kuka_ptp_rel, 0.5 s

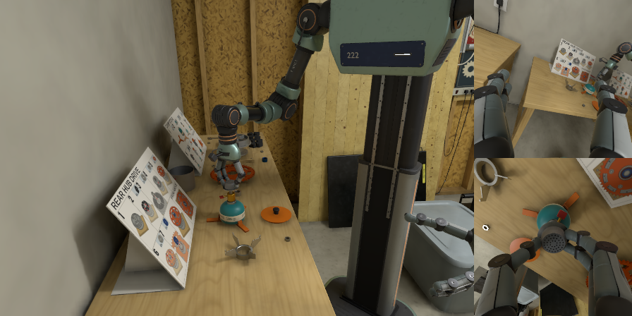R joints -1 22 102 22 -100 91, 405 -343 151, -1 0 -100, 5 -100 0, 32, tips 0 -25 145, 12 25 147, -12 23 146. L joints -8 28 73 127 -64 -1, 473 255 212, 58 -81 -7, -74 -56 38, 126, tips 0 75 145, 12 -74 147, -12 -74 147. Torso joints 930. Base. Camera 1047 333 598, -66 -66 -36, -69 72 -5

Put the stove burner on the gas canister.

R: PTP_REL {A1 -0.40, A2 0.46, A3 0.26, A4 0.84, A5 0.85, A6 59.27}
R: GRIP(16.7)
L: PTP_REL {A1 -0.08, A2 0.03, A3 0.08, A4 0.06, A5 0.03, A6 -0.03}
